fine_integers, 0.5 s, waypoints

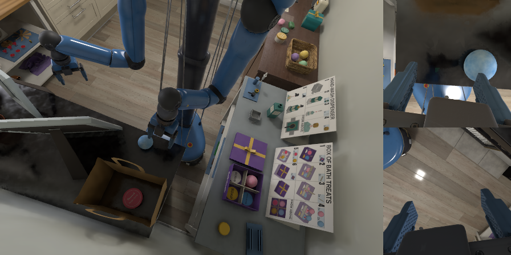R 250 -511 243, 3 -5 -100, 68 -73 6, 94. L 416 36 321, 29 -5 -96, -10 -99 2, 84. Base. Camera 651 167 1003, -44 -4 -90, -33 94 12
25046,-51059,24293,28666,11314,179,9400,41616,3609,32128,30672,-1524,4593,8366,0,0,0

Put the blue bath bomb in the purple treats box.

25103,-51008,24347,28674,11313,185,9400,42309,-3546,31668,30711,-2352,3926,8366,-6,-6,0
